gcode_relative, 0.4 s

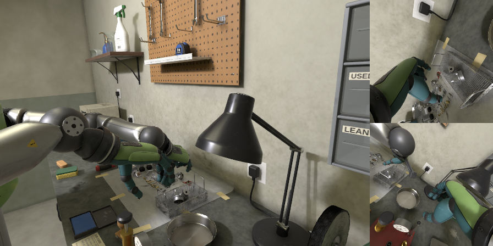R 498 -348 252, 24 9 -97, 93 27 25, 45, tips 15 16 124, 21 76 126, 4 77 125, -13 77 121, -27 80 109. L 651 -69 128, -2 53 -85, -100 -2 1, 54, tips 15 0 124, 15 -94 125, 7 -43 74, -10 -40 65, -22 -40 58. Camera 418 -795 496, 35 91 -23, 93 -36 -4

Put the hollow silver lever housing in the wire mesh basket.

T2 G91 G1 X-42.5 Y30.7 Z60.3 A0.0 B0.0 C0.0 S54.0
T2 M100 (little) 0.4 1.0 1.5
